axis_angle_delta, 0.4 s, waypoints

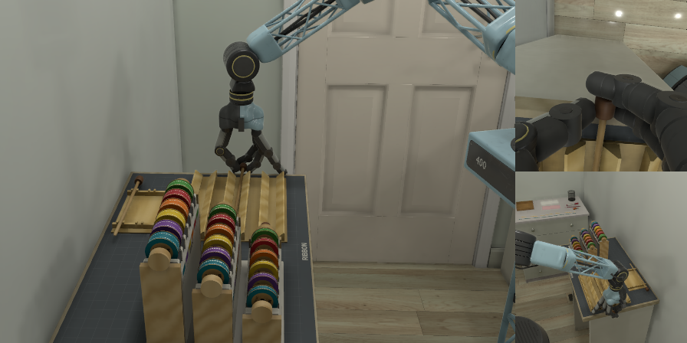R 560 -520 15, 0 0 -100, -98 21 0, 14, tips 0 -17 174, 30 -4 171, 0 21 179, -30 105 172. Base. Camera 854 929 727, -20 -87 -44, -97 23 0

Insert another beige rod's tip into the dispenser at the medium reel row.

position: 0.2 0.2 2.4; rotation: -0.05 0.25 0.97 0.1; gripper: 0.0; thumb: 0.0 1.5 -0.6; index: 0.0 0.0 0.0; middle: 0.0 -2.3 -0.9; ring: 0.0 0.4 -0.3
base: 0.0 0.0 0.0
